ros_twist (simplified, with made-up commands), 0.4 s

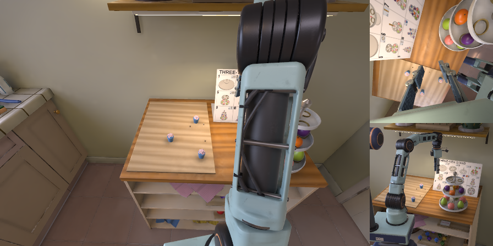R 517 -209 272, -1 -1 -100, -92 -38 1, 49. Base. Camera 2 122 620, 73 -11 -67, -15 -99 0

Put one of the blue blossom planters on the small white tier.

twist: {linear: {x: 0.134, y: 0.138, z: -0.137}, angular: {x: 0.01, y: 0.00, z: 0.41}}
gripper: {position: 0.049}
cmd_vel: {linear: {x: 0.000, y: 0.000}, angular: {z: 0.000}}
